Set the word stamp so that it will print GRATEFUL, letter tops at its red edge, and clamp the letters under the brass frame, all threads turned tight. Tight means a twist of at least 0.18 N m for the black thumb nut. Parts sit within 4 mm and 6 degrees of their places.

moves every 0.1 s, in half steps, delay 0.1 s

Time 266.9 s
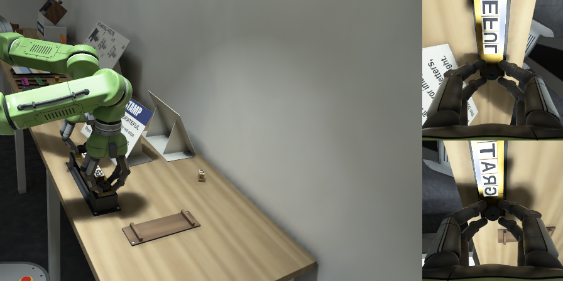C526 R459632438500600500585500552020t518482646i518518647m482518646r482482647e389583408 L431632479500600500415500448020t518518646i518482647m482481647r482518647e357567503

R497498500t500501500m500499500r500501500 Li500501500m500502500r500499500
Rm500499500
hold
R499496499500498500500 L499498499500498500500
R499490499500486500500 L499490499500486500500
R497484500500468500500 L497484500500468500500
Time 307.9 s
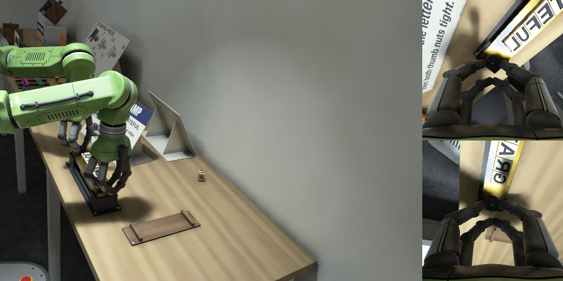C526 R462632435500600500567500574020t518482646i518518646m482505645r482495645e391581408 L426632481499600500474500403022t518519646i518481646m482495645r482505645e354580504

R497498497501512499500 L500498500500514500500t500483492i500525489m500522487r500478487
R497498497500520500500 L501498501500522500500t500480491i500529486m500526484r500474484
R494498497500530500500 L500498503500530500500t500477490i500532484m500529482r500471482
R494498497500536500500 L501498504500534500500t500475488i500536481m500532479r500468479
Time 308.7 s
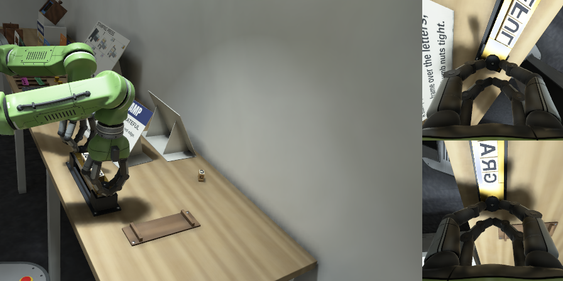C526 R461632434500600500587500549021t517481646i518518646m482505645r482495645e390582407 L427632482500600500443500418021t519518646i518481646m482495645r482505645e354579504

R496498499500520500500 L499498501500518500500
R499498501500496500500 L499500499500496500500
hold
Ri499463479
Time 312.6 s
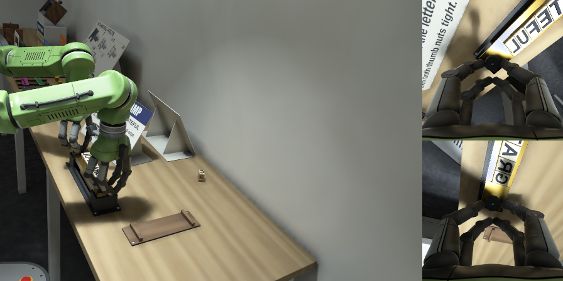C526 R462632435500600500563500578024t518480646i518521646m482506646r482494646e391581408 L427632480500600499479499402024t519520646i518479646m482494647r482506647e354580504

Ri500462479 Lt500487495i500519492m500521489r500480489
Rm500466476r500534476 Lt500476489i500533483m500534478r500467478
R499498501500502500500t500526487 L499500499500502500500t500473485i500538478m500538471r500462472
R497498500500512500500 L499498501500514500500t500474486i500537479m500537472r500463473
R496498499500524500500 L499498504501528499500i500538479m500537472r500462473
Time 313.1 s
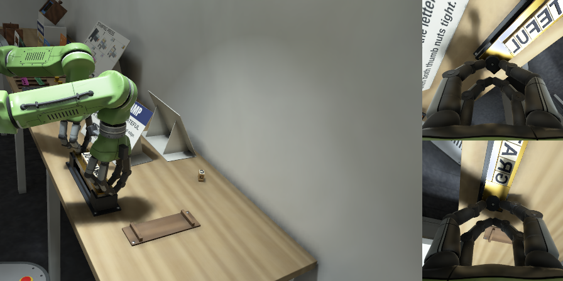C526 R462632435500600500564500577021t519483645i518519646m482505645r482495645e391581408 L426632480500600499478499402021t519517646i518481646m482496646r482505646e354580504

R494498497500530500500 L500498506501534499500
R494500497500532500500 L501498504500534500500t499474487
R494500497500532500500 L501498504500534500500
R494500497500532500500 L500498506500536500500
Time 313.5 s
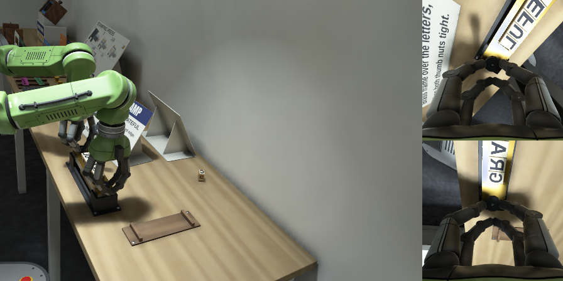C526 R461632434500600500580500560020t517483645i518519646m482505645r482495645e390582408 L427632481500600500454500411020t520517646i518481646m482496646r482505646e354579504

R494498497500532500500 L497498506500536500500
R494498497499532499500 L496498507500534500500
R494498497499526499500 L497498506500526500500
R493500502500518500500 L497498503500518500500
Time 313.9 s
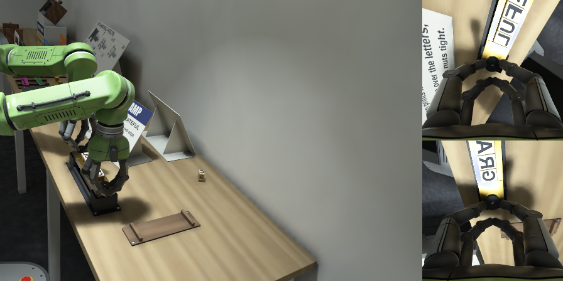C526 R461632433500600499590500544019t517483645i518518646m482505645r482495645e390582407 L428632482500600500437500422020t520517646i518481646m482496646r482505646e354579503

R493500504501512501500 L497498503500514500500
R493502504500510500500 L499500501499514499500
R493502504500510500500i499466482m500467477r500533477 L499500501499514499500
R492508503500510500500t501520490i500470483m500468478r500532478 L499498501500512500500
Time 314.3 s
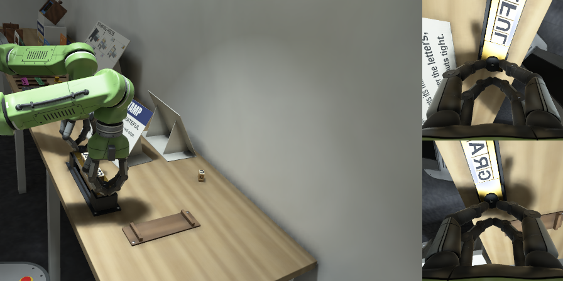C526 R461631433501600500593499537011t517487644i518514644m482505645r482495645e389582407 L428632482500600500430500428020t520517646i518481646m482496646r482505646e354578503

Rt502521490i500469483m500467477r500533477 L499498501500508500500i501538479
R493508504t502521489i500468482m500466476r500534476 Li501538479
R493508504500502503500 Lt498474487i502538479
Li502537479
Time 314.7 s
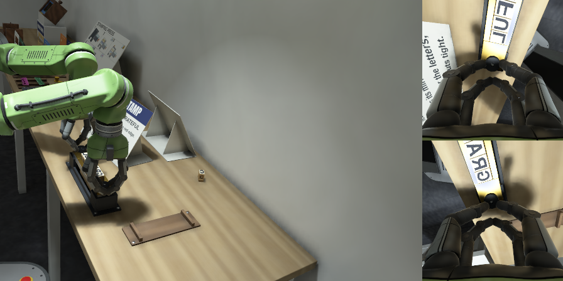C526 R461631433501600500594499533011t516487644i518514644m482505645r482495645e389583407 L428632483500600500428500431020t520517646i518481646m482496646r482505646e354578503

Li502538479
Li502538479
Li502538479
Li502538479
Li502538479
Li502538479
L497500503i502538479
Li502538479
Li502538479
R499498501500500500500 Li503538479
Li503538479
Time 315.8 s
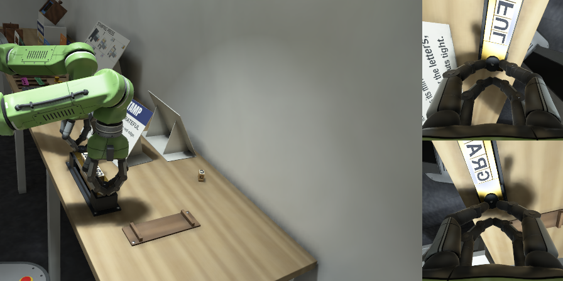C526 R461631433500600500594499533012t516487644i518514644m482505645r482495645e389582407 L428632483500600500428500431020t520517646i518481646m482496646r482505646e354578503

L499498501i503538479
Li503537479
R497498500 Li503537479
Li503537479
Rm500467476r500533476 Lr500463473
Rm500468476r500532476 Lm500536472r500464473
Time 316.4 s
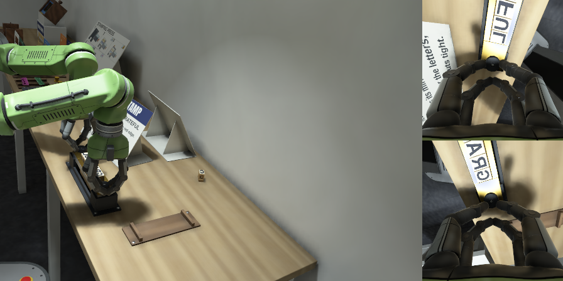C526 R461631433501600500594499533012t517486644i518514645m482505645r482495645e389582407 L428632483500600500428500431020t520518646i518481646m482496646r482505646e354578503

Ri500468481 Lm500535472r500465473
R497502503500498500500t501519490i500471484m500473480r500527480 L497498503500500500500t499486495i500521492m500518489r500482489
R494506506500494500500t501508496i500486493m500492492r500508492 L497498500500494500500t500501500i500501500m500497500r500503500
R493508507499492501500t501495501i500504500m500515500r500485500 L497500500500490500500i500499500m500495500r500505500
R493508507500488503500t501490502i500511502m500524503r500476503 L497500500500488500500t500501500i500499500m500495501r500506501
R494506506500484503500t501488503i500512503 L497500500500486500500t500502499i500499499m500495500r500505500
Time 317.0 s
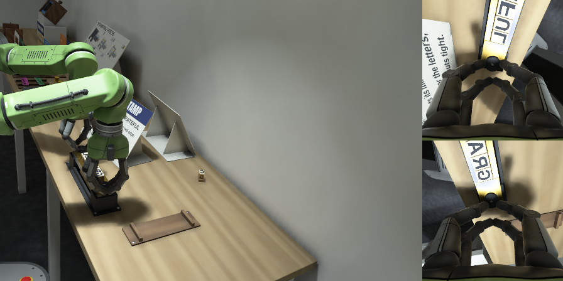C526 R461631433501600500593499537012t517486644i518514644m482507642r482494643e389582407 L428632482500600500431500428024t520519646i518479646m482493646r482508646e354578503

R496506504500482500500t502486503i500512503m500514502r500486502 L496498499500482500500i500498499
R500504503500478500500t502488503i500505501m500504500r500496500 L496498499500476500500t499509500i500492500m500489500r500511500
R503498503500472500500t501498501i500501500 L496498496500468500500m500485501r500515501
R504498501500462500500t500503500i500498500m500499500r500501500 L496498493500458500500t499506501i500496501r500513501
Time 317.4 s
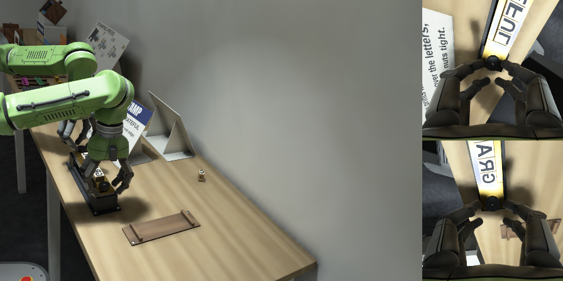C526 R461632434500600500588500548038t519472647i518526647m482528646r482472646e390582407 L427632482500600500440500420030t519523645i518477646m482487646r482513646e354579503

R503500503500448500500m500498501 L496498490500444500500t500500501i500500501m500492500r500507500
R504500504500450500500r500502501 L494500492500446500500t500497501i500503501r500502500
R503500503501466499500 L494502494500462500500t500496500i500503500
R500500503501484499500m500499500 L497502497500482500500
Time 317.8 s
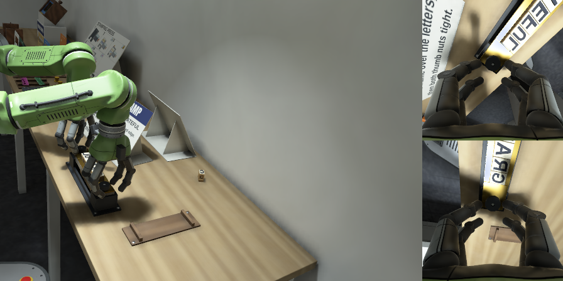C526 R462632435500600500566500575033t519475647i518525647m482526647r482473647e391581408 L427632481500600500474500403037t519527647i518474647m482475647r482526647e354580504

R497500500500494500500r500501500 L499500499m500501500
Lr500499500
Rm500499500r500501500
hold
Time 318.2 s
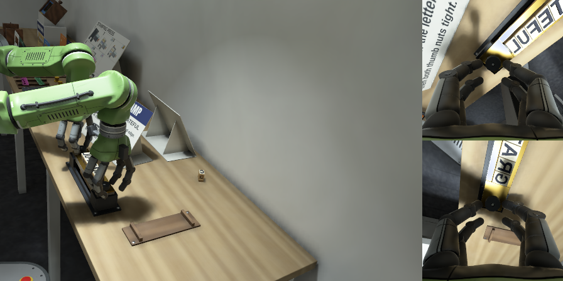C526 R462632435500600500563500578033t519475647i518524647m482525647r482475647e391581408 L427632481500600500479500402034t519525646i518475647m482475647r482525647e354580504

hold
Rt499503500i500497500m500497500r500504500 Lt500498500i500503500m500503500r500497500
Rt499505500i500494500m500494500r500506500 Lt500495500i500505500m500505500r500495500
Rt500505500r500506500 Li500505500m500505500r500495500
Rt500505500i500494500m500494500r500506500 Lt500495500i500505500m500505500r500495500
Rt500503500i500500499m500494500r500506500 Lt500498500i500505500m500505500r500495500
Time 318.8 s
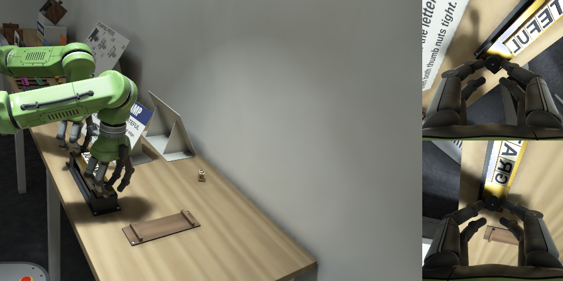C526 R462632435500600500563500578026t518479647i518521647m482520647r482481647e391581408 L427632481500600500479500402026t519521647i518479647m482480647r482520647e354580504

Rt500500499m500494500r500506500 Lt500501500i500501500m500505500r500495500
Rt500500499i500500499m500494499r500506499 Lt500501500m500505500r500495500
Rm500494500r500506500 Lm500505500r500495500
Rm500495500r500506500 Lm500505500r500495500
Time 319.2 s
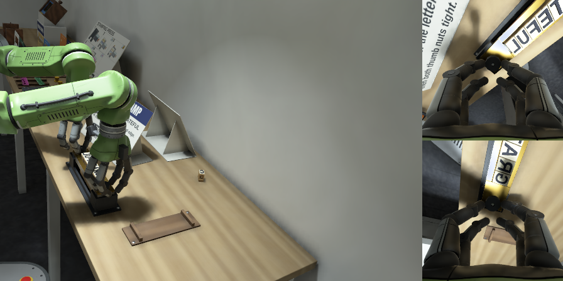C526 R462632435500600500563500578026t518480646i518522647m482513647r482487647e391581408 L427632481500600500479500402026t519521647i518480647m482485647r482515647e354580504

Rm500495500r500505500 Lm500505500r500495500
Rm500494500r500506500 Lm500505500r500495500
Rm500494500 Lm500505500r500495500
Rt500506498i500491497m500492496r500508496 Lm500505500r500495500
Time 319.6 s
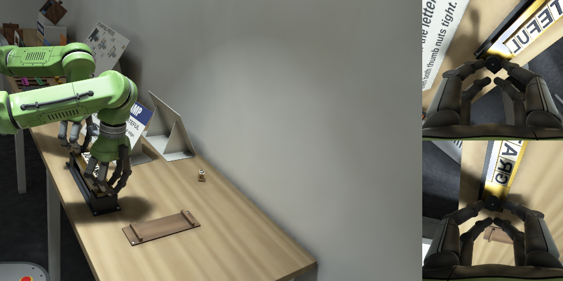C526 R462632435500600500563500578026t518480646i518522647m482508647r482493647e391581408 L427632481500600500479500402026t519521647i518480647m482491647r482509647e354580504

Rt500516494i500476491m500479487r500522487 Lt500494498i500508497m500507497r500493497
Rt500525488i500464481m500467476r500534475 Lt500484494i500523491m500520489r500480489
Rt500527487i500462479m500466475r500535474 Lt500474488i500536481m500532478r500468478
Rm500466475r500535474 Lt500473486i500539478m500534475r500466475
R496496499500512500500m500466476r500535475 L499498501501512499500t500473486m500534475r500466475
R496498499500524500500 L499498504501526499500m500534476r500466476
